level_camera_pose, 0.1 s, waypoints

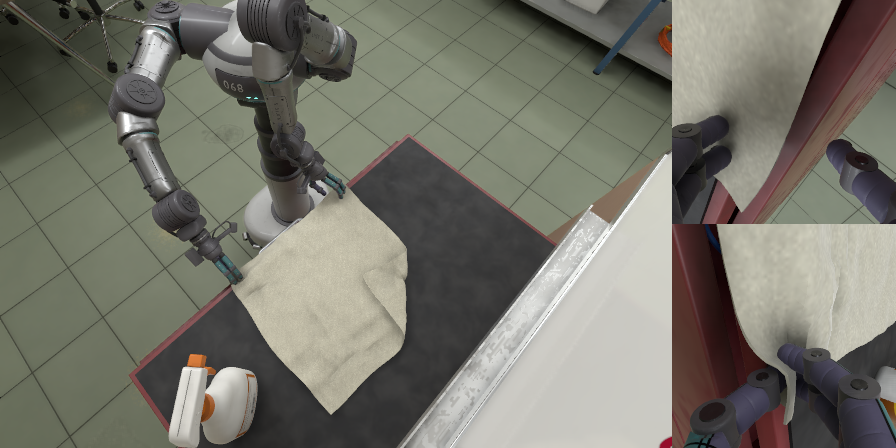R -199 694 206, 53 66 -53, 47 -75 -47, 0, tips 0 -1 97, 8 3 98, -8 5 98. L -5 713 414, 50 84 -23, -76 55 34, 43, tips 0 25 96, 8 -29 97, -8 -29 97. Camera 1609, 1 91 42, 100 -1 0
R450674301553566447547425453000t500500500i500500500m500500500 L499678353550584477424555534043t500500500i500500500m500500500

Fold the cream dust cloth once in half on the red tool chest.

R450674302553566447547425453000t500517490i500487493m500485492 L499678354550584477423554534033t500495500i500508500m500505500
